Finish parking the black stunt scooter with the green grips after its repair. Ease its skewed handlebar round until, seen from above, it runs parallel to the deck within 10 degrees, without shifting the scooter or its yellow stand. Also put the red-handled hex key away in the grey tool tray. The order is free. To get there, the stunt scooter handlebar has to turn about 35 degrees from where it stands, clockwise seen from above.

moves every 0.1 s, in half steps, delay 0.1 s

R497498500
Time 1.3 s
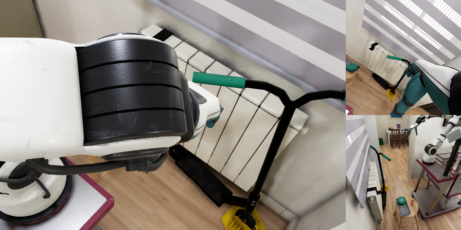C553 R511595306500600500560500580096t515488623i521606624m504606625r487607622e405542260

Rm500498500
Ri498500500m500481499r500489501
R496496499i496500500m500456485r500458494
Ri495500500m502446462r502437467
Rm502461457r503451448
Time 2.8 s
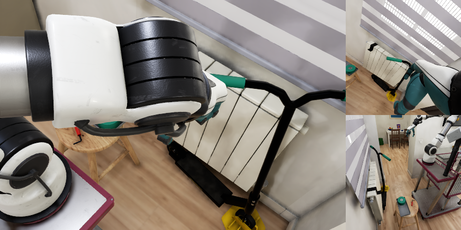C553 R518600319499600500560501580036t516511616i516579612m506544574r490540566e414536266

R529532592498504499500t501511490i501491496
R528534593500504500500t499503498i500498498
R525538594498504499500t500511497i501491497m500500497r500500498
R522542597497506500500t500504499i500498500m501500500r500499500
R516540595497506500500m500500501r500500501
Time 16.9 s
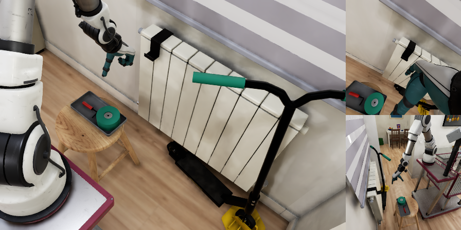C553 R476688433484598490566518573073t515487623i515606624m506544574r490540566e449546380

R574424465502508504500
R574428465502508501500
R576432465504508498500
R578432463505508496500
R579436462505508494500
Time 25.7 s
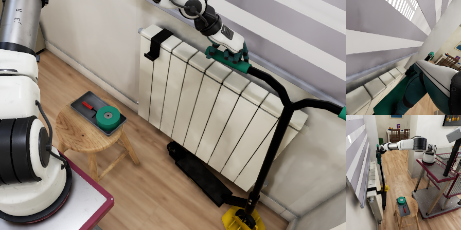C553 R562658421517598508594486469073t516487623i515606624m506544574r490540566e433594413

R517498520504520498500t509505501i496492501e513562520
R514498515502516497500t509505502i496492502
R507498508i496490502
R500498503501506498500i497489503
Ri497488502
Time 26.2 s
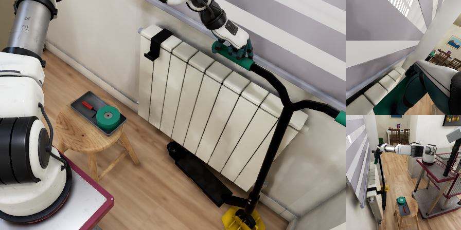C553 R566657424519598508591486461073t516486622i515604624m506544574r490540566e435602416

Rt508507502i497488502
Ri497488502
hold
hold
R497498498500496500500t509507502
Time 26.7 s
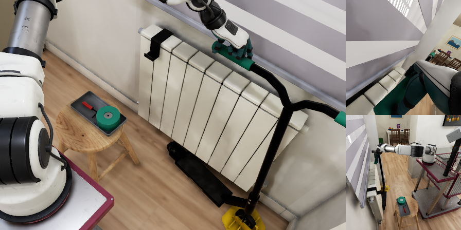C553 R566658425519598508591485461071t515487623i515601625m506544574r490540566e435602416

R497494498499486502500
R498484499498480503500i498491502
R497470500498478503500t505506501
R493452502498482503500i500496501
R489440502499488502500t499501500i501499500
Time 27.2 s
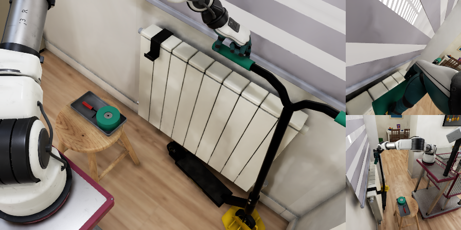C553 R565652425515598509597487478059t523494624i513591627m507544574r490540566e436588411

R478432496499488502500t494495499i502511498e482452477
R466424485499484502500t493494499i502513497e474438468
R454434468499482502500i502511497e466422455
R442448454498480503500i501504499
R438466449498482503500
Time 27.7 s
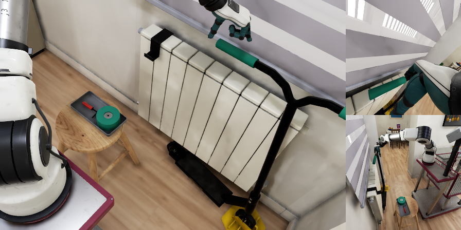C553 R555636419512599509599489493070t516488623i515602625m506544574r490540566e428569400

R443478450498484503500
R448486453498486503500
R454488458499488502500
R460488463497490500500
R467490468499492502500
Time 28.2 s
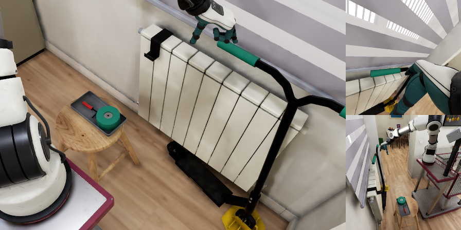C553 R542632407509599509599490506072t515488623i515605624m506544574r490540566e421551384

R471490476499494502500
R480492480e485490484
R487494488500498500500e491498496
Re498500499
R498496499
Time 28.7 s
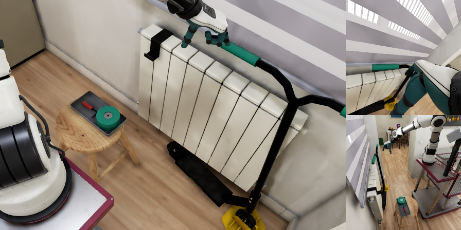C553 R537631403508599509599491510072t515488623i515605624m506544574r490540566e418547378

hold
hold
hold
hold
hold
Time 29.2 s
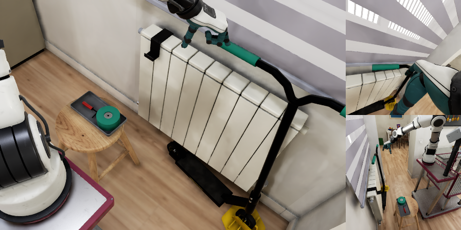C553 R537631403508599509599491510072t515488623i515605624m506544574r490540566e418547378

hold
hold
hold
hold
hold
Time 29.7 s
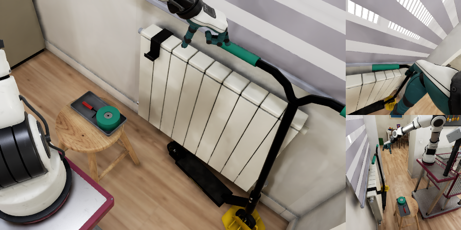C553 R537631403508599509599491510072t515488623i515605624m506544574r490540566e418547378

done
